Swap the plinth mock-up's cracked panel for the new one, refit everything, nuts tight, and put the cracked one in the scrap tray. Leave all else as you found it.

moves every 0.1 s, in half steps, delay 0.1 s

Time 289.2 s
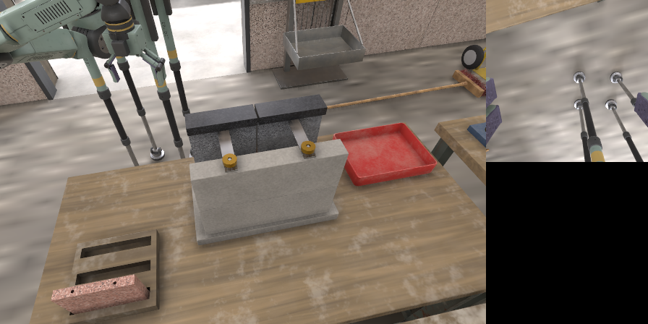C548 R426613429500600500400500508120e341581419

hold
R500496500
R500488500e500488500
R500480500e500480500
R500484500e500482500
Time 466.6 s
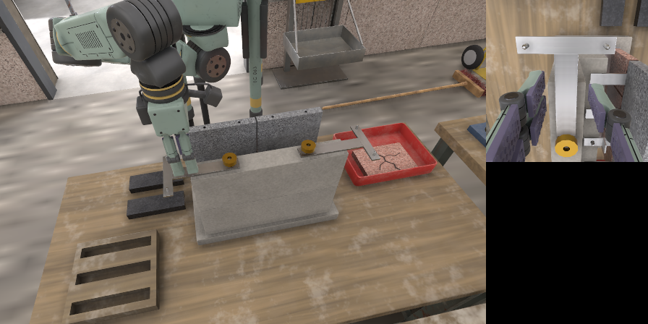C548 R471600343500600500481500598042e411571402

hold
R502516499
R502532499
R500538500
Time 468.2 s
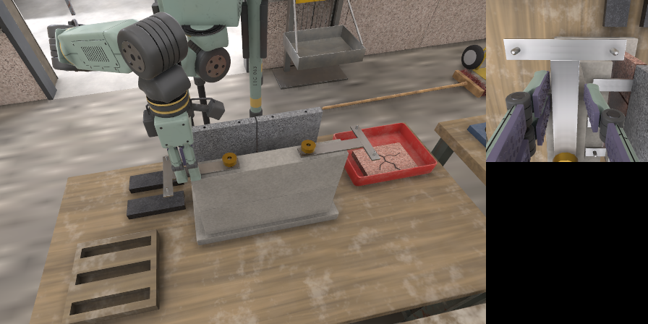C548 R471607344500600499482501598032e408575402

R500502500
R500502500500500500500
hold
R500500500
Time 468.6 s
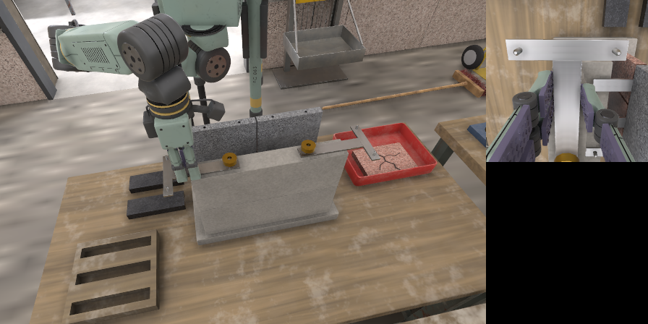C548 R471607344500600500482500598026e409575402

R500496500500500504500
R501490502498500510500
R503488501496500514500
R504488503498500513500
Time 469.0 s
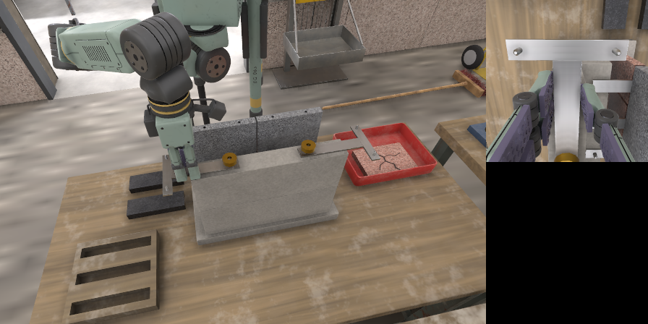C548 R471606344497600500482500598025e410573402

R501492506498508510500
R499496512500518504500
R499498519500528500500
R499500523500534500500
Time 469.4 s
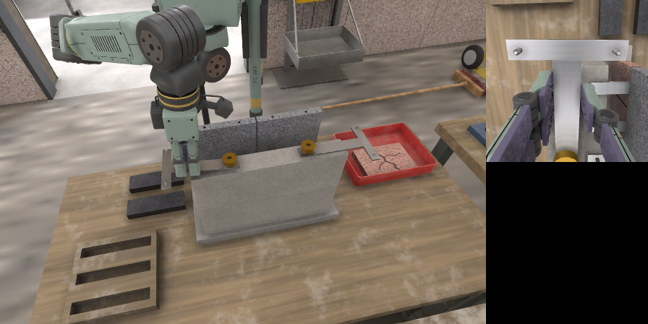C548 R472605345490600499487500599025e412570402

R502498529500538500500
R502498529500540500500
R504498529500540500500
R506500528500540500500e493506504
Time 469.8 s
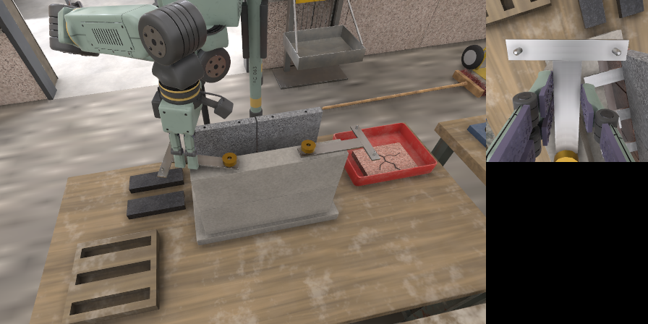C548 R472605350490600501514500599025e411566406

R510500527500540500500e493510499
R511500526502538499500
R511498526502540499500
R513498525500538500500e497504499
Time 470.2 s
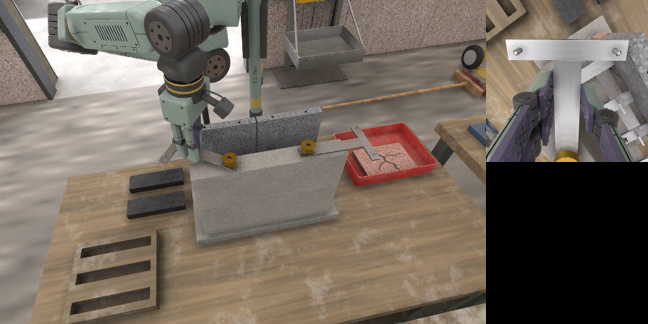C548 R473605356491600504541500591025e410566408

R515500524500538500500e497508495
R517500520500538500500e501498502
R520498521500540500500e504498498
R522498520500540500500e502506492
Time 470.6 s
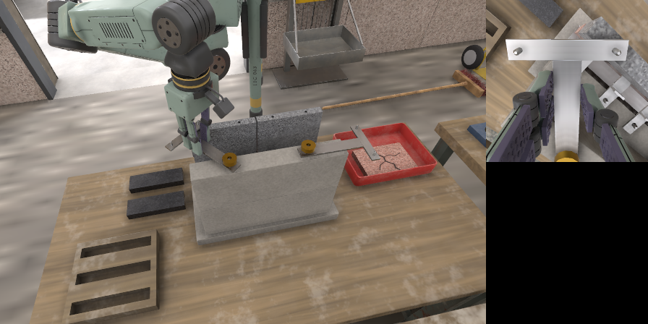C548 R476605361493600506565500576025e410565408

R521500518500538500500e503502494
R523498517500540500500e502508487
R525498516502540499500e505504488
R524500512502538499500e506502490
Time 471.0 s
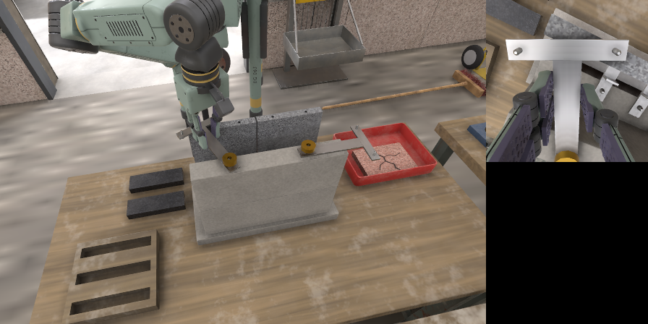C548 R481605365494600507584501555025e410566407

R526500511500540500500e507506487
R527498508500540500500e508500489
R523498506500532500500e508496494
R516498505500524500500e505500493
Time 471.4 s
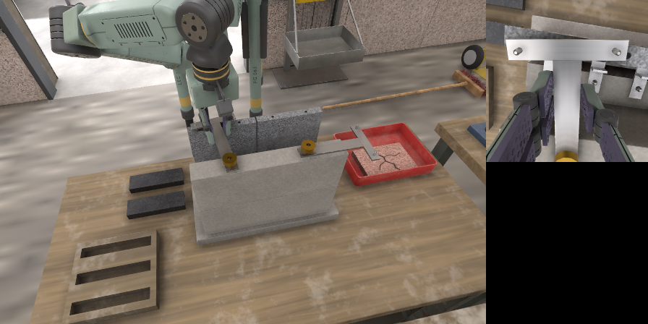C548 R486605367497600509596500529025e412567404

R510500502499512498500
hold
hold
R500500500498502501500
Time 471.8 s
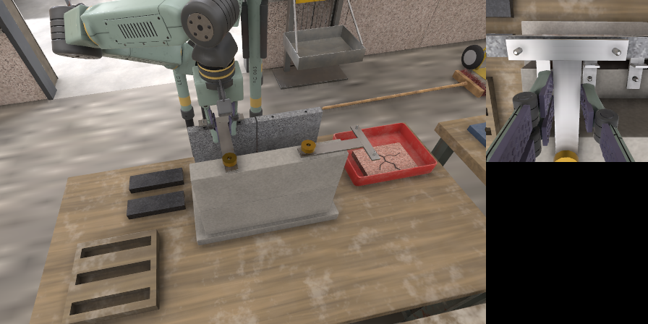C548 R488605368499600509598500519025e412567403

hold
R498502501496500500500
R499506503493500499500
R499508503490500498500
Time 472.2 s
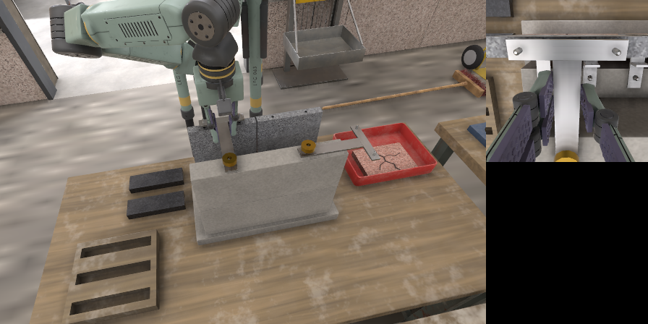C548 R488605368498600508598500518025e412567404

R501508502492500498500
R498506501492500498500
R498506501495500498500
hold
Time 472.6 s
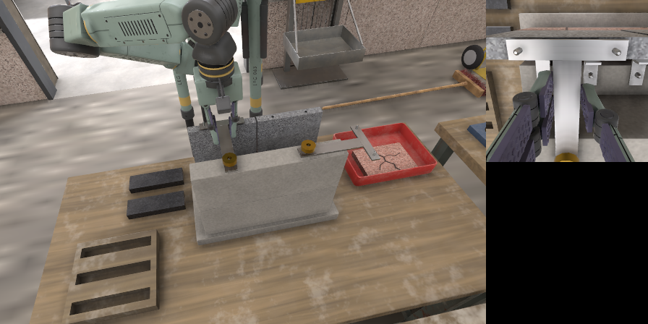C548 R488607368500600501598500518025e410568406

hold
hold
R500502500500500500515
hold
